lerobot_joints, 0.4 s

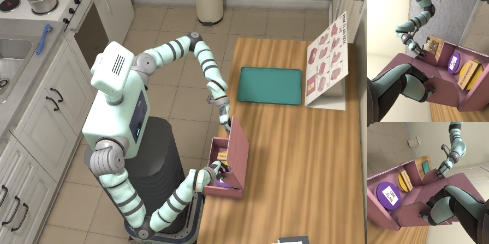R joints 24 33 -15 123 83 -88 -24, 441 -120 1042, 53 8 -85, 5 99 12, 0, tips 14 27 103, 18 36 103, 3 37 104. L joints 50 65 -57 122 -120 34 140, 441 101 1044, 52 -20 -83, 1 97 -22, 0, tips 14 -34 102, 17 -42 104, 4 -45 103. Torso joints 341. Base. Camera 601 -829 2454, -22 54 -81, 97 20 -13
{"right_j1.pos": 24.1, "right_j2.pos": 33.0, "right_j3.pos": -15.5, "right_j4.pos": 122.7, "right_j5.pos": 82.6, "right_j6.pos": -87.5, "right_j7.pos": -24.1, "right_grip.pos": 0, "right_thumb_x.pos": 13.6, "right_thumb_y.pos": 27.2, "right_thumb_z.pos": 103.5, "right_index_x.pos": 17.6, "right_index_y.pos": 36.2, "right_index_z.pos": 103.4, "right_middle_x.pos": 3.3, "right_middle_y.pos": 37.5, "right_middle_z.pos": 103.8, "left_j1.pos": 49.6, "left_j2.pos": 65.3, "left_j3.pos": -56.8, "left_j4.pos": 121.8, "left_j5.pos": -120.1, "left_j6.pos": 34.2, "left_j7.pos": 140.5, "left_grip.pos": 0, "left_thumb_x.pos": 14.4, "left_thumb_y.pos": -33.7, "left_thumb_z.pos": 101.7, "left_index_x.pos": 16.9, "left_index_y.pos": -42.5, "left_index_z.pos": 103.6, "left_middle_x.pos": 3.7, "left_middle_y.pos": -44.7, "left_middle_z.pos": 102.6, "t1.pos": 340.6, "forward.pos": 0.0, "left.pos": 0.0, "turn_left.pos": 0.0}

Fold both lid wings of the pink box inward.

{"right_j1.pos": 12.7, "right_j2.pos": 28.6, "right_j3.pos": -16.6, "right_j4.pos": 129.2, "right_j5.pos": 65.8, "right_j6.pos": -78.5, "right_j7.pos": -36.1, "right_grip.pos": 0, "right_thumb_x.pos": 17.7, "right_thumb_y.pos": 59.0, "right_thumb_z.pos": 87.4, "right_index_x.pos": 13.4, "right_index_y.pos": 15.1, "right_index_z.pos": 89.3, "right_middle_x.pos": 4.8, "right_middle_y.pos": 29.0, "right_middle_z.pos": 99.1, "left_j1.pos": 36.4, "left_j2.pos": 64.4, "left_j3.pos": -54.2, "left_j4.pos": 123.8, "left_j5.pos": -130.2, "left_j6.pos": 20.0, "left_j7.pos": 137.3, "left_grip.pos": 0, "left_thumb_x.pos": 16.3, "left_thumb_y.pos": -57.4, "left_thumb_z.pos": 89.2, "left_index_x.pos": 16.3, "left_index_y.pos": -22.2, "left_index_z.pos": 91.4, "left_middle_x.pos": 3.9, "left_middle_y.pos": -40.6, "left_middle_z.pos": 100.5, "t1.pos": 340.3, "forward.pos": 0.0, "left.pos": 0.1, "turn_left.pos": 0.0}
